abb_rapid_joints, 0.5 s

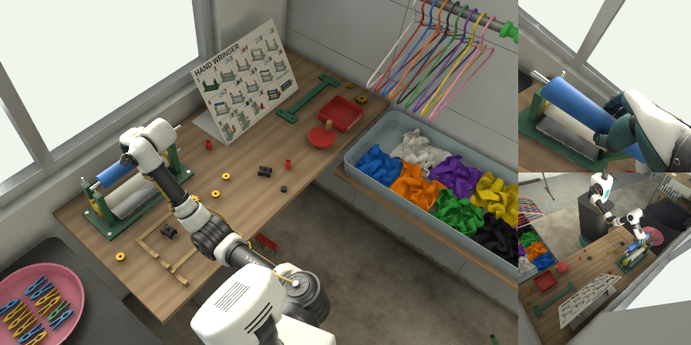R joints 77 17 78 6 -98 4, 687 -382 222, 14 -4 -99, 96 -23 15, 36, tips 15 21 124, 21 72 125, 4 73 125, -13 73 121, -27 71 109. Torso joints 194. Base. Camera -35 236 1255, 28 -56 -78, -89 -45 0
MoveAbsJ [76.6,16.6,77.8,6.0,-98.4,4.2], vmax, fine, tool0;
g_MoveTo 36.4;
Set_thumb [15.3,21.0,124.4];
Set_index [20.6,72.2,125.2];
Set_middle [4.3,72.6,124.9];
Set_ring [-12.8,72.9,121.5];
Set_little [-27.3,71.0,109.4];
Set_torso [193.9];
Set_base [0.0,0.0,0.0];

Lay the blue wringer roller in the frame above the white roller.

MoveAbsJ [82.7,14.9,60.7,3.2,-87.8,1.7], vmax, fine, tool0;
g_MoveTo 21.4;
Set_thumb [14.2,48.1,116.4];
Set_index [20.6,58.2,122.2];
Set_middle [4.3,65.6,123.9];
Set_ring [-12.5,69.5,120.7];
Set_little [-26.3,70.0,109.4];
Set_base [0.0,-0.2,0.0];
